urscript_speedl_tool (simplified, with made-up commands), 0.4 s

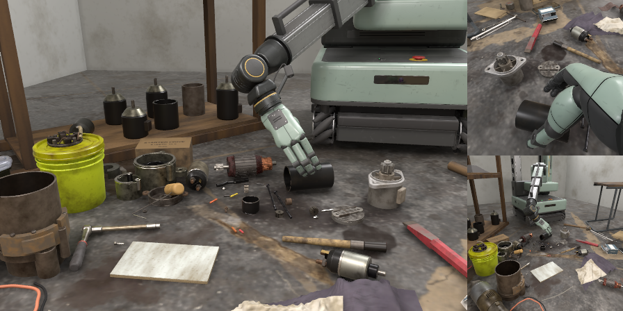R 165 344 952, 51 81 29, 17 24 -96, 83, tips 15 -2 125, 21 96 126, 4 95 125, -12 94 121. Camera 430, -1 34 94, 100 2 0

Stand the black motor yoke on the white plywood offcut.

speedl(in_tool([-0.052, 0.023, 0.081, 0.00, 0.00, 0.00]), a=5)
rq_move(116)
set_thumb([0.000, 0.031, -0.001])
set_index([0.000, -0.035, -0.001])
set_middle([0.000, -0.036, 0.000])
set_ring([0.000, -0.025, 0.001])
